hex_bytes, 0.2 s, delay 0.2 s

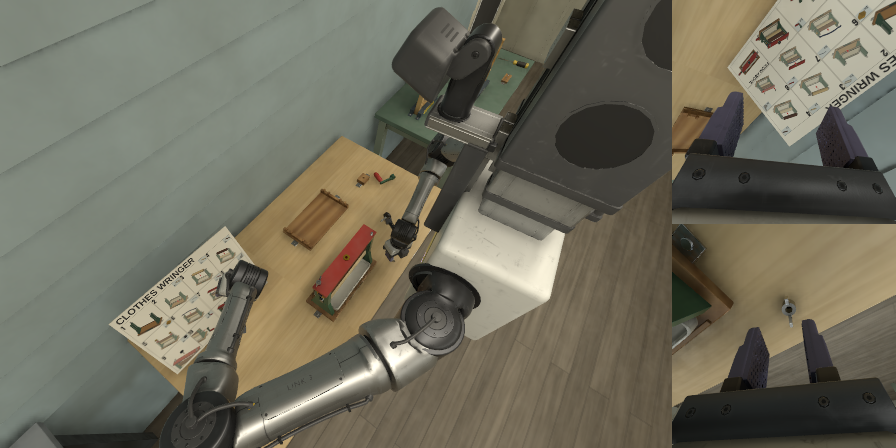R 277 1135 578, 0 100 1, 88 0 48, 36. L -239 859 313, -39 91 16, -92 -40 2, 74. Base. Camera 1203, 4 85 53, 100 -4 0

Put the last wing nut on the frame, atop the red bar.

8008008008008008009EB800800800800800800374800800800
